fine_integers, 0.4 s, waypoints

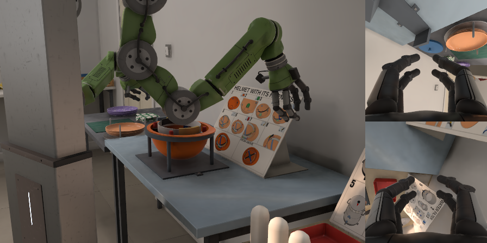R 433 -463 1068, 35 -26 -90, 92 -7 37, 45, tips 18 -30 147, 18 30 147, -18 31 147, -18 -30 146. L 549 317 1035, 74 19 -64, -37 91 -16, 25, tips 18 20 147, 18 -21 147, -18 -21 147, -18 21 146. Base. Camera -635 -941 1293, 74 64 -22, 65 -76 -2
43269,-46292,106755,20253,17882,1245,4471,1812,-3038,14664,1842,3033,14705,-1842,3069,14686,-1842,-3027,14644,54862,31650,103493,-5163,22073,227,2475,1836,2011,14660,1842,-2064,14665,-1842,-2081,14683,-1842,2077,14615,0,0,0

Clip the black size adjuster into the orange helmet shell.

43217,-46457,106788,20298,17725,1208,4462,1841,-3000,14611,1842,3008,14703,-1842,3116,14635,-1842,-3077,14619,54872,31676,103475,-5166,22073,232,2483,1840,2007,14663,1842,-2057,14669,-1842,-2139,14670,-1842,2084,14610,7,-6,1
